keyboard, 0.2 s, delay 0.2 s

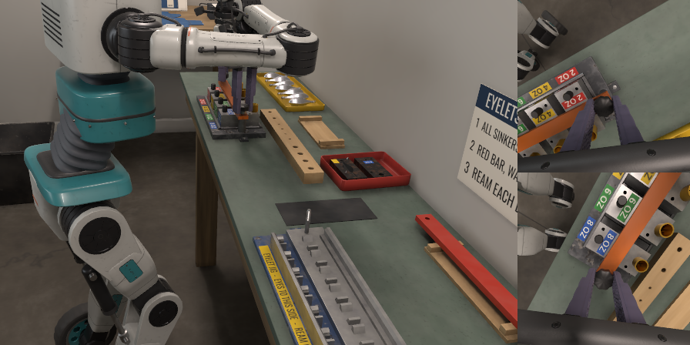R -15 480 1363, -1 100 0, 80 0 60, 29. L -86 481 1658, 0 100 0, 11 0 99, 31. Base. Camera 566, 3 44 90, 100 -6 0

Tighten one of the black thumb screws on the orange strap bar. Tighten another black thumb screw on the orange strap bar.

R> q13 z15 L> q12 z15
